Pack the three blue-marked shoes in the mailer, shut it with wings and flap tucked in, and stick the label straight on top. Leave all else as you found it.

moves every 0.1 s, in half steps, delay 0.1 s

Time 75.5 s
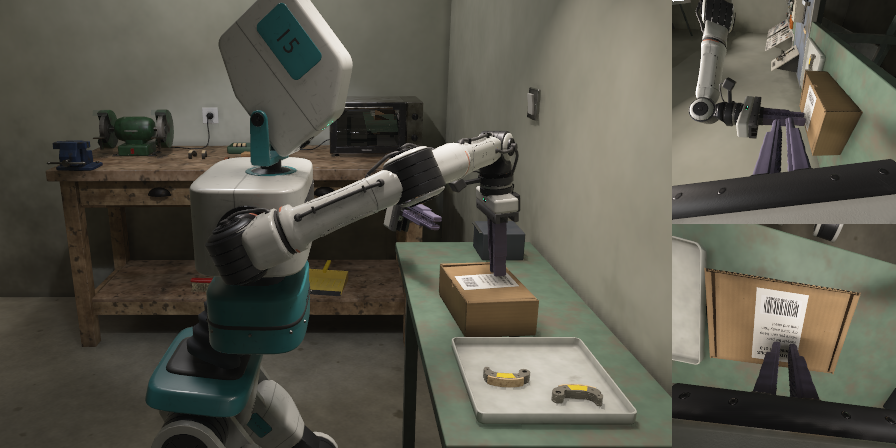C517 R584621556509600501491500600014e533556496 L557603588545507411481598498008e466636671

R482520499
R498520500
R500512500
R500512500
R500510500
R500496498
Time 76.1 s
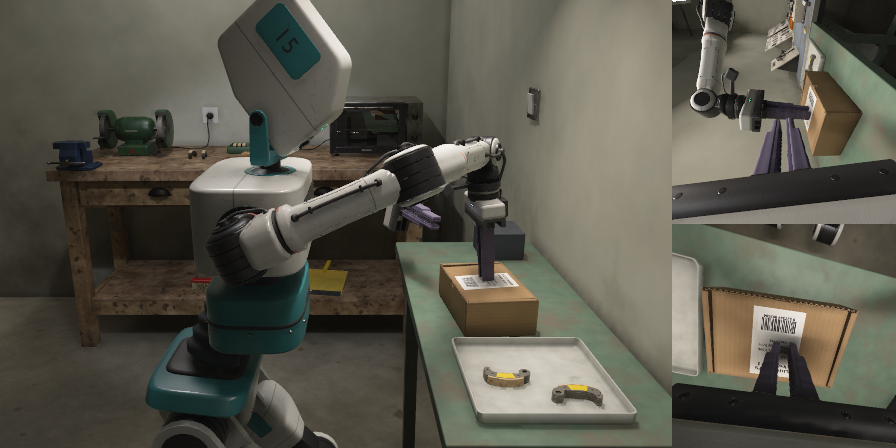C517 R579623555509600501491500600014e533555492 L557603587545507411481598498008e466636671

R502484494
R504480476
R504492462
R504510470
R501522488
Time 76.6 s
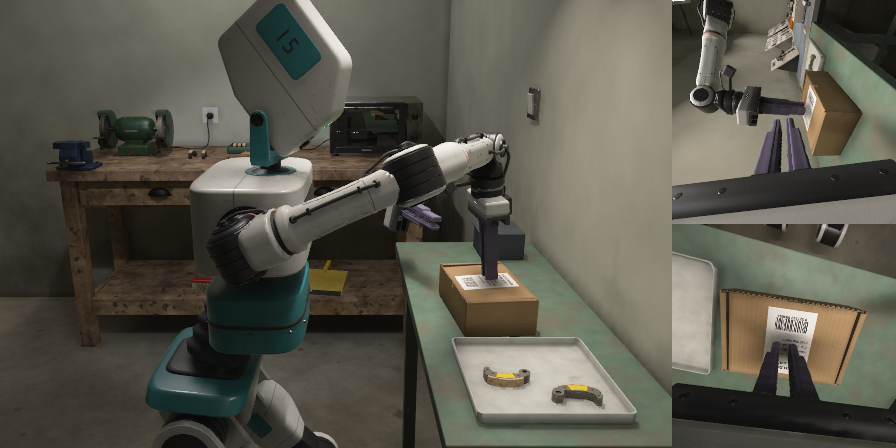C517 R580621550509600501491500600014e532554487 L557603587545507411481598498008e466636671

R500520500
R500512500
hold
R500510500
R498496500e496490504
R492484499
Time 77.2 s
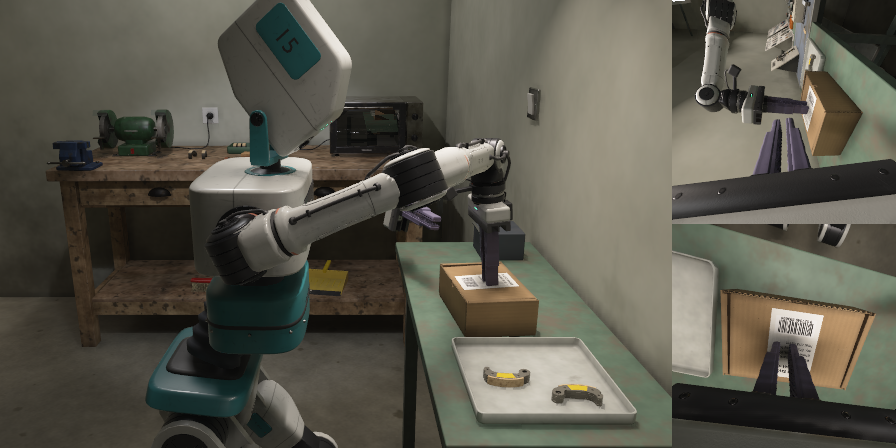C517 R580623549509600501491500600014e533555486 L557603587545507411481598498008e466636671

R466482498
R442494496
R456510495
R484520497
R498520500
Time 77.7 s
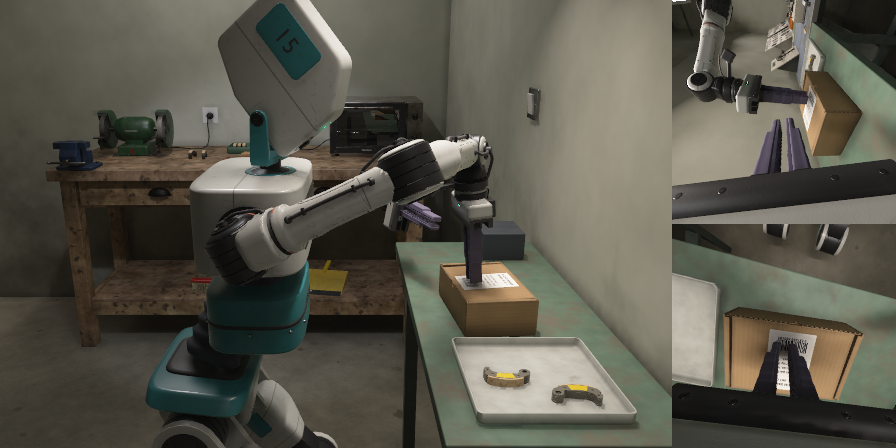C517 R571622548509600501491500600014e530551481 L557603587545507411481598498008e466636671

R500512500
R500510500
hold
R500496502
R498482506 L500500500
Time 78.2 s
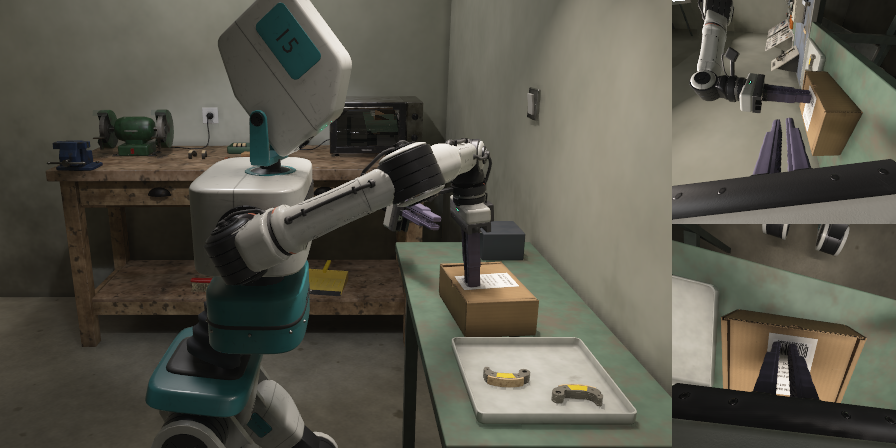C517 R571624548509600501491500600014e531552481 L557603587545507411481598498008e466636671

R498480524
R497492540e500492538
R498512530
R499522512
R500520502
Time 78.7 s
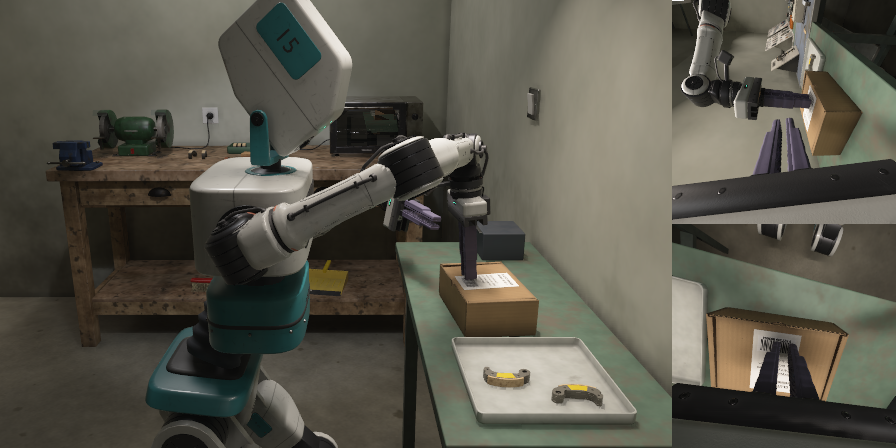C517 R570623554509600501491500600014e531551487 L557603588545507411481598498008e466636671

R500512500
hold
hold
R500512500
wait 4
L504502500
hold
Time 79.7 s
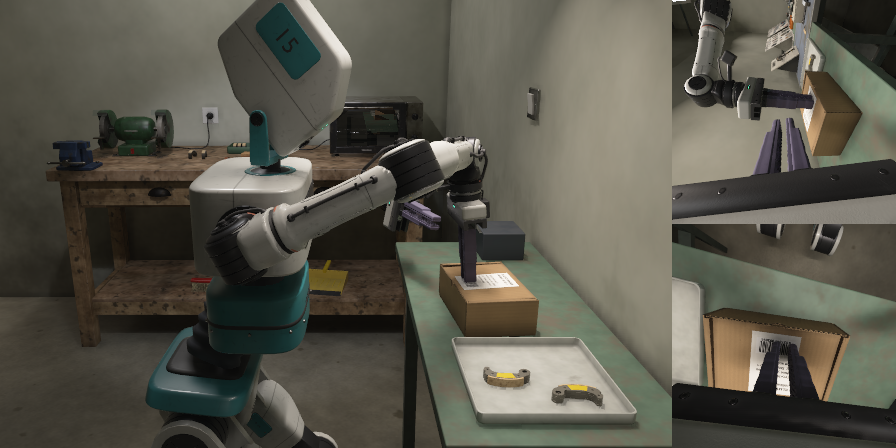C517 R570624555509600501491500600014e531552487 L557603587545507411481598498008e465636671

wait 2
R500500500 L502500502500500500540
R500486496500500500540 L502500502500500500540
R499462482502500500540 L500500500500500500540
R498444464504500500540 L498500500500500500540
R496446440506500498540e476474435 L500500500500500500522
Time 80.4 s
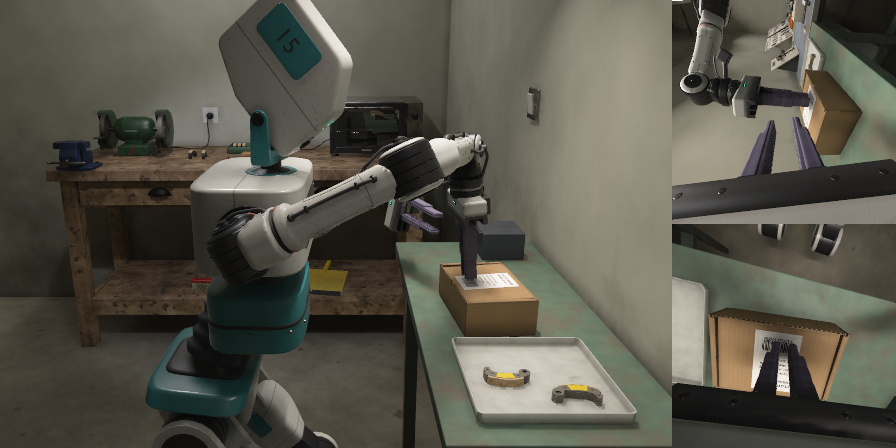C517 R570620553509600501491500600014e530550485 L557603588545507411481598498038e466636671

R495456420508498497540e471480416
R495458414508498499530 L500500498
R495456414508500499500
R495458414508500497500
R495458414506498498500
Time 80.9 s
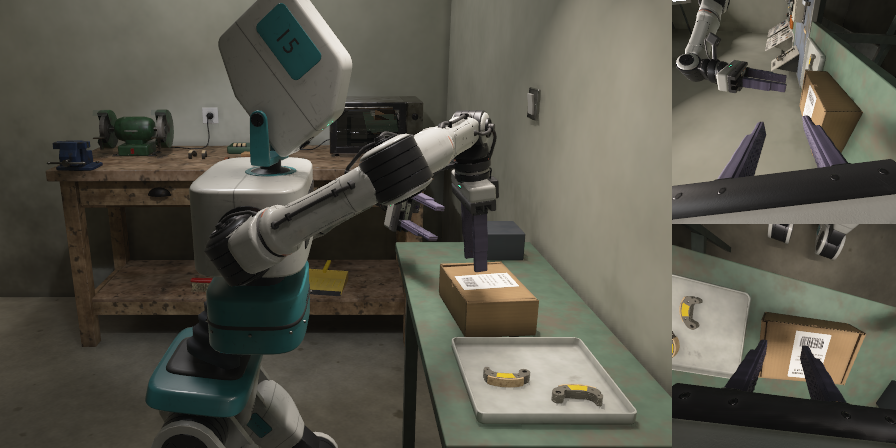C517 R569606532511599509490492599054e522547462 L557603587545507411481598498060e466636671

R495462422506498500500e462500440
R494468432504500500500
R497476452502500500500
R498486472502500500500
R499494488
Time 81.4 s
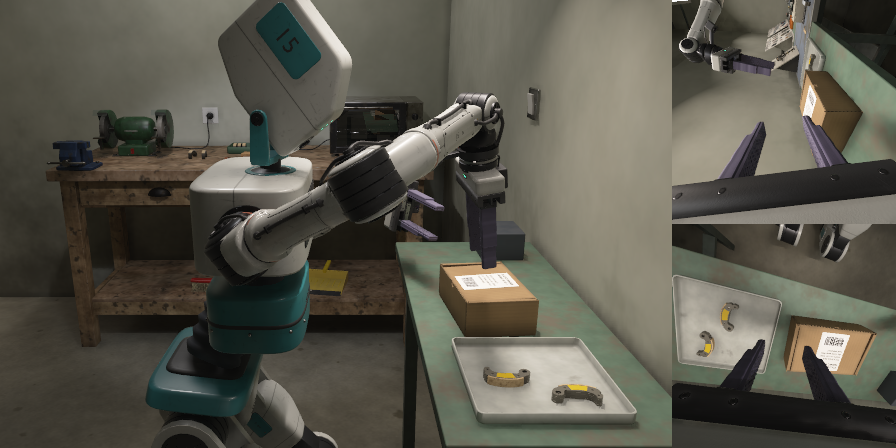C517 R567597512513598515489487598060e512548446 L557603587545507411481598498060e466636671

R500498496
hold
hold
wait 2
L498500500
hold
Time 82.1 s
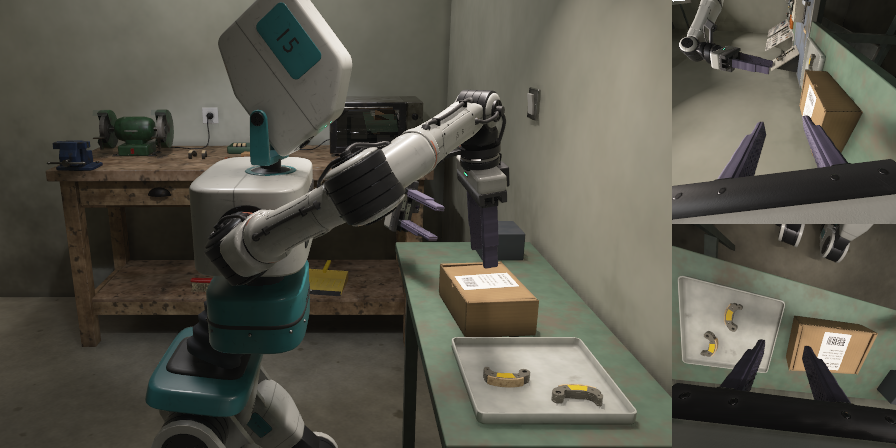C517 R567596511513598515489486598060e512548445 L557603587545507411481598498060e466636671

hold
hold
hold
hold
hold
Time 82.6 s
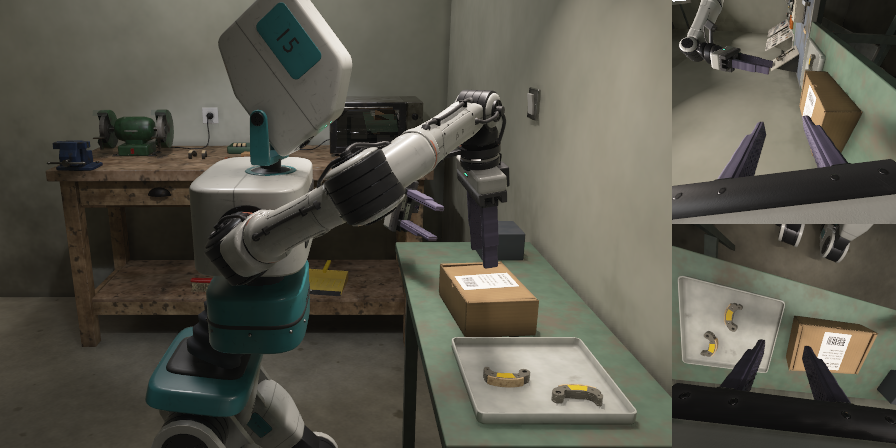C517 R567596511513598515489486598060e512548445 L557603587545507411481598498060e465636671

hold
hold
hold
hold
hold
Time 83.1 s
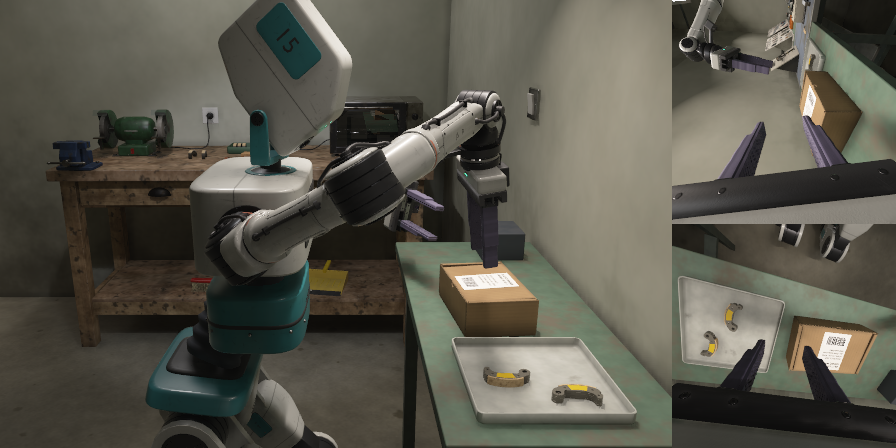C517 R567596511513598515489486598060e512548445 L557603587545507411481598498060e465636671

done
